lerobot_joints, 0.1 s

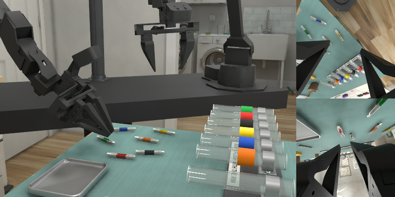R joints 39 28 106 97 17 -113, 456 -75 58, 37 67 -64, -88 47 -2, 22. L joints 55 24 75 -4 82 52, 343 95 164, 5 5 -100, 5 100 5, 66. Camera 1050 -171 273, -93 28 -25, 29 96 0
{"right_j1.pos": 38.9, "right_j2.pos": 28.2, "right_j3.pos": 105.7, "right_j4.pos": 96.6, "right_j5.pos": 16.9, "right_j6.pos": -112.7, "right_grip.pos": 33, "left_j1.pos": 54.8, "left_j2.pos": 23.6, "left_j3.pos": 74.9, "left_j4.pos": -4.2, "left_j5.pos": 82.2, "left_j6.pos": 52.2, "left_grip.pos": 100}

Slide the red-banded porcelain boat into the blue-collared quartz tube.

{"right_j1.pos": 38.9, "right_j2.pos": 29.3, "right_j3.pos": 105.6, "right_j4.pos": 100.8, "right_j5.pos": 17.2, "right_j6.pos": -116.1, "right_grip.pos": 33, "left_j1.pos": 54.8, "left_j2.pos": 23.6, "left_j3.pos": 74.9, "left_j4.pos": -4.2, "left_j5.pos": 82.2, "left_j6.pos": 52.2, "left_grip.pos": 100}
